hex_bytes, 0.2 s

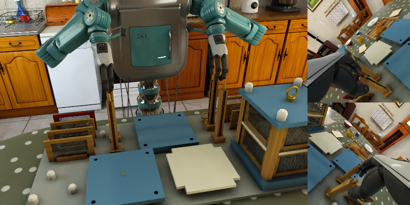R -160 345 769, 0 100 0, 17 0 -99, 44, tips 16 17 124, 21 77 125, 4 76 125. L 211 344 832, 0 100 0, -16 0 99, 44, tips 15 -18 125, 21 -77 125, 4 -78 125. Base. Camera 591, -1 48 88, 100 3 0

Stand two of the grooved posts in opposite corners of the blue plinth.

7F97FC9D68008008009BB7FE81A8018007D38008007DF7FF8048039D38008008009EB8027D77F480082D800800823800800800800
